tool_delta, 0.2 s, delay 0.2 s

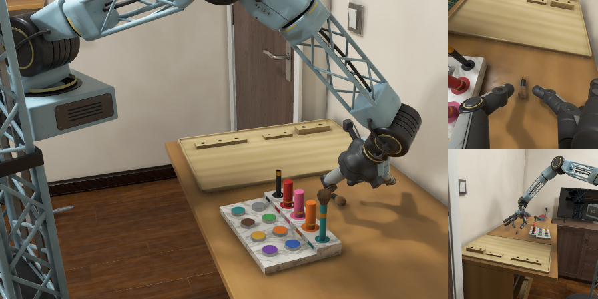R 268 625 1179, -22 75 62, 93 -4 37, 36, tips 0 -31 176, 30 125 157, 0 28 178, -30 123 159. Camera 690, -2 41 91, 100 4 0

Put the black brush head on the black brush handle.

R499499500496503504501t500499500i500500500m500501500r500502498
